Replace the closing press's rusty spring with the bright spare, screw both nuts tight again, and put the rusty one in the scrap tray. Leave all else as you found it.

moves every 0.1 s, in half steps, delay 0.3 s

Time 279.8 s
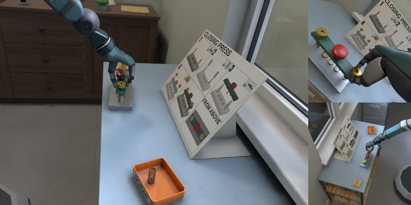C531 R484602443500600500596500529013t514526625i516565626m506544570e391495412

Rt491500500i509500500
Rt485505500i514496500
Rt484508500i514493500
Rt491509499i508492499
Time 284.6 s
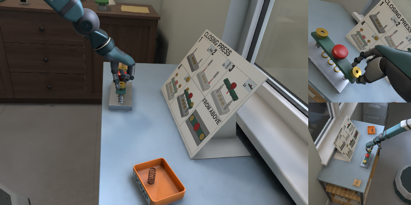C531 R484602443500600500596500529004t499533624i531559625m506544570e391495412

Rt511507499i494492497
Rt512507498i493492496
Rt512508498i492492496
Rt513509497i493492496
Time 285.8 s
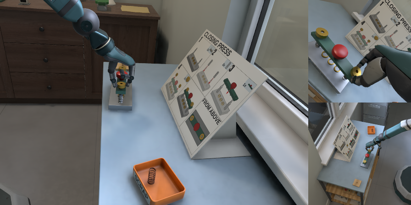C531 R484602443500600500596500529017t514524625i515567626m506544570e391495412

Rt484507500i515493500
Rt490509499i511492499
Rt499511499i503491499
Rt507512499i496489498
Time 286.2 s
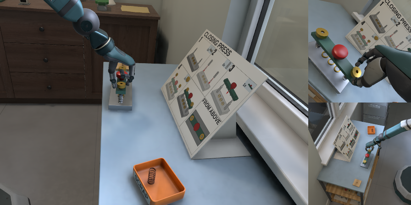C531 R484602443500600500596500529018t505523625i525568626m506544570e391495412

Rt510512499i493488497
Rt510507500i494492498
Rt510506500i494492497
Rt511506499i494493497
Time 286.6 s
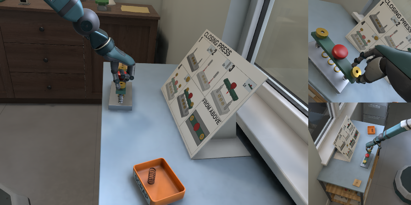C531 R484602443500600500596500529003t500533625i531558625m506544570e391495412

Rt511507498i493493496
Rt512508498i492493497
Rt513509497i493492496
Rt512510497i493491496
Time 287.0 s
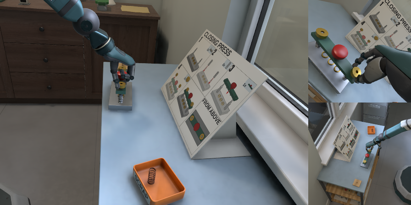C531 R484602443500600500596500529006t503531625i528560625m506544570e391495412

Rt511511497i495490497
Rt510512497
Rt504499500i498502500
Rt502496500i499504500
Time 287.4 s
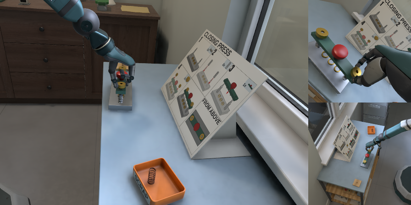C531 R484602443500600500596500529013t510527625i518565625m506544570e391495412

Rt500496500i500505500
R500500500t495498500i505503500
Rt488501500i511499500
Rt484506500i515494500
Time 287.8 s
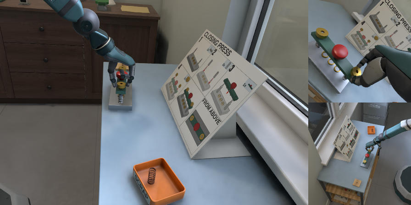C531 R484602443500600500596500529017t515524625i515568625m506544570e391495412

Rt486508500i513492500
Rt494510499i505491499
Rt504512499i498489498
Rt510513499i493488497
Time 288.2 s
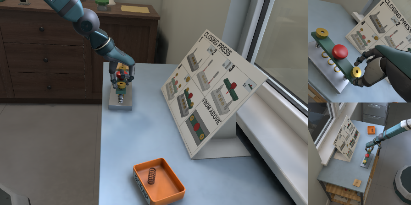C531 R484602443500600500596500529015t502525625i528566626m506544570e391495412

Rt511507500
hold
Rt511506499i494492497
Rt511507499i493493497
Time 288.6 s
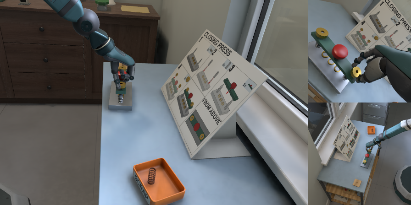C531 R484602443500600500596500529003t500534625i530559625m506544570e391495412

Rt512507498i492493496
Rt513508497i493492496
Rt513509497i494491496
Rt512511497i495490497
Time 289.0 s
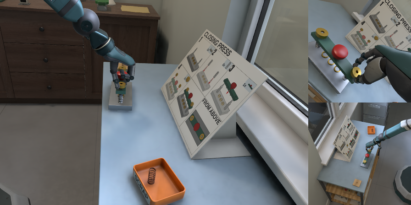C531 R484602443500600500596500529007t503530625i526561626m506544570e391495412

Rt510512497i496490497
Rt505500500i496501500
Rt503497500i498503500
Rt502496500i499505500
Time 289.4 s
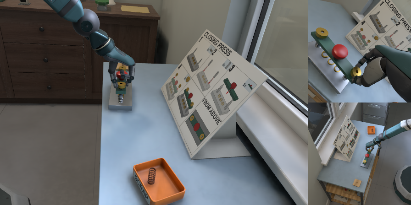C531 R484602443500600500596500529013t511526625i518565625m506544570e391495412

Rt498497500i503503500
Rt491500500i509501500
Rt485504500i514496500
Rt484508500i514493500
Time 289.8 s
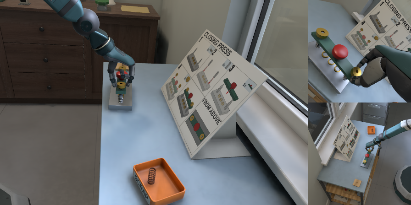C531 R484602443500600500596500529018t515523625i515569625m506544570e391495412

Rt491509499i509492499
Rt500510499i500490498
Rt508512499i494488497
Rt510511499i493488497
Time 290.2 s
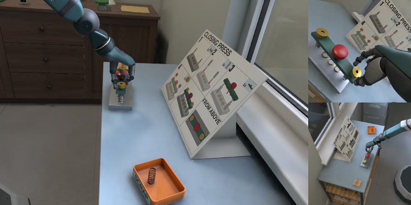C531 R484602443500600500596500529013t499527625i531565626m506544570e391495412

Rt510507500i494492498
Rt511506500
Ri494492497
Rt512507498i494492496
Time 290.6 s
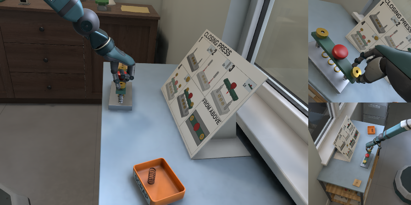C531 R484602443500600500596500529003t500533624i530559625m506544570e391495412

Rt513508497i493492496
Rt513509497i492492496
Rt512510497i493491497
Rt511511497i495490497
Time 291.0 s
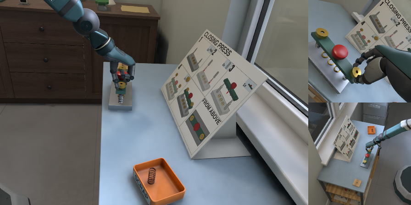C531 R484602443500600500596500529008t504530625i526562625m506544570e391495412

hold
Rt504498500i498502500
R500500500t502495500i499505500
Rt500496500i501505500
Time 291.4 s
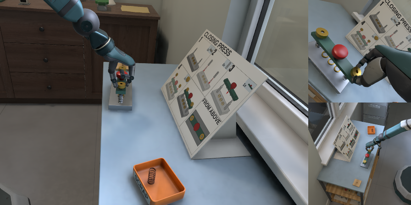C531 R484602443500600500596500529013t513526625i517565625m506544570e391495412

Rt493498500i506502500
Rt486503500i512498500
Rt484507500i515493500
Rt488509500i511492500
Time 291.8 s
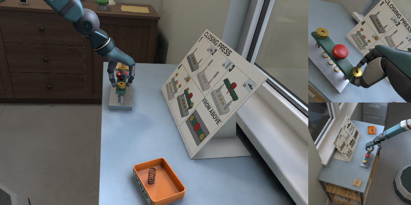C531 R484602443500600500596500529019t515522625i516569625m506544570e391495412

Rt497509500i504491499
Rt505511499i496489498
Rt510512499i493488497
Rt511507500i494491498
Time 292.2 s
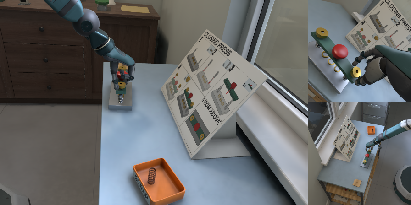C531 R484602443500600500596500529010t498528625i532563626m506544570e391495412

Rt510506500i494492497
Rt511506499
Rt511507498i493492496
Rt512508498i493492496
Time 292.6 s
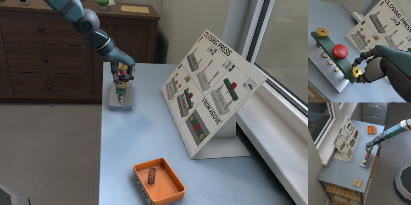C531 R484602443500600500596500529004t501532625i529559626m506544570e391495412

Rt513509497i492492496
Rt513510497i493491496
Rt512511497i495490497
Ri497489497
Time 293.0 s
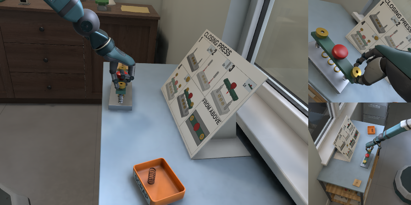C531 R484602443500600500596500529010t505529625i524563625m506544570e391495412

Rt503499500i497501500
Rt502496500i499504500
Rt501495500i500504500
Rt497497500i504503500
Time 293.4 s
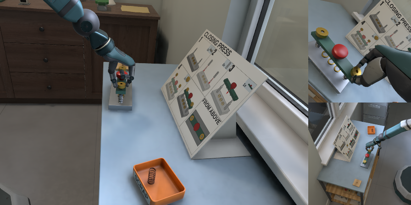C531 R484602443500600500596500529014t514526625i515566625m506544570e391495412

Rt489501500i510499500
Rt484506500i514495500
Rt485508500i514492500
Rt493509499i507492499
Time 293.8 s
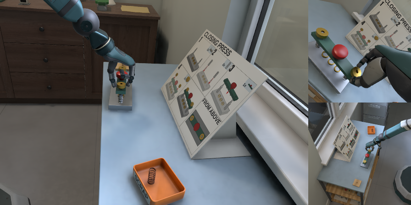C531 R484602443500600500596500529020t513522625i517569625m506544570e391495412

Rt502511499i499490498
Rt509513499i494488497
Rt511508500i494490498
Ri494492498
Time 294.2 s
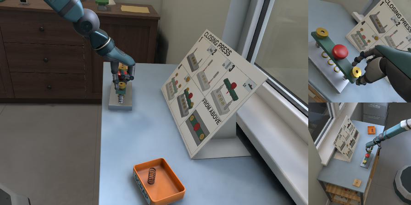C531 R484602443500600500596500529007t498530625i532561625m506544570e391495412

Rt510506499i494492497
Rt510507499i493492497
Rt512507498i493492496
Rt513508498i493492496
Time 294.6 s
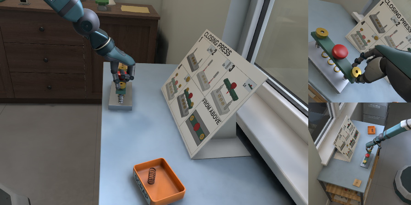C531 R484602443500600500596500529005t501532625i529560626m506544570e391495412

Rt513509497i493491496
Rt513511497i494490496
Ri495489497
Rt506500500i496501500
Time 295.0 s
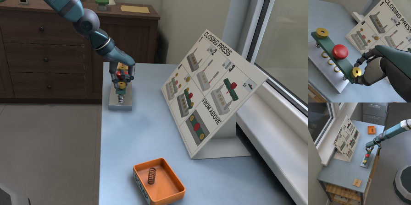C531 R484602443500600500596500529011t506528625i523563625m506544570e391495412

Rt503498500i498503500
R500500500t501496500i499504500
Rt499497500i502503500
Rt493499500i508501500
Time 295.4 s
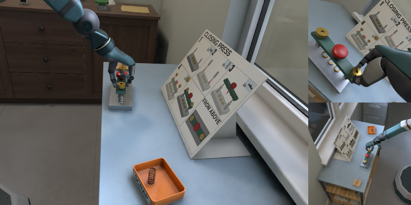C531 R484602443500600500596500529015t514525625i515566626m506544570e391495412

Rt486503500i514497500
Rt484507500i515493500
Rt489509499i510492499
Rt498510499i501491498
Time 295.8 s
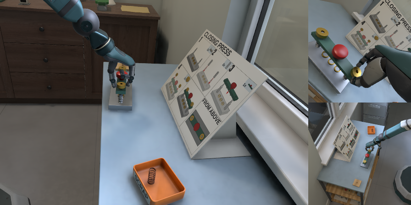C531 R484602443500600500596500529019t511522625i520569626m506544570e391495412

Rt507512499i495489497
Rt510512499i493488497
Rt510507500i494491498
Rt510506500
